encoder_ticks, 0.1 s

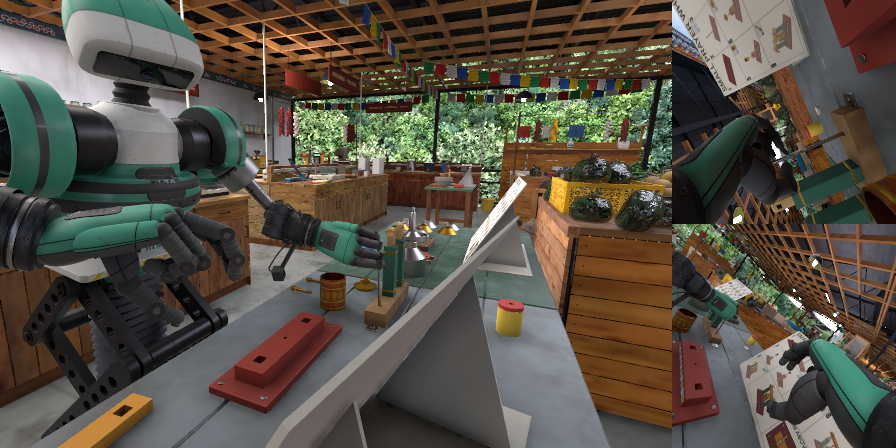R joints -8 58 21 122 108 -48 -44, 460 -241 197, 37 45 -81, 52 62 59, 56, tips 15 12 124, 24 82 125, 6 83 125, -10 40 66, -21 39 60. L joints 33 35 -54 124 -30 -81 -7, 527 161 129, 61 73 -31, -77 64 -1, 12, tips 17 -28 106, 18 -66 108, 6 -43 75, -10 -40 66, -22 -39 60. Torso joints 237. Base. Camera 730 -495 336, -41 89 -19, 91 42 1
1958,2702,2284,3437,3281,1507,1550,56,15,12,124,24,82,125,6,83,125,-10,40,66,-21,39,60,2424,2449,1439,3454,1711,1129,1965,12,17,-28,106,18,-66,108,6,-43,75,-10,-40,66,-22,-39,60,237,0,0,2048

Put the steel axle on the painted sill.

1958,2702,2284,3437,3281,1507,1550,57,15,11,124,24,83,125,6,83,125,-10,40,66,-21,39,60,2424,2456,1444,3449,1716,1141,1970,12,17,-28,106,17,-66,108,6,-43,75,-10,-40,65,-22,-39,60,237,0,0,2048
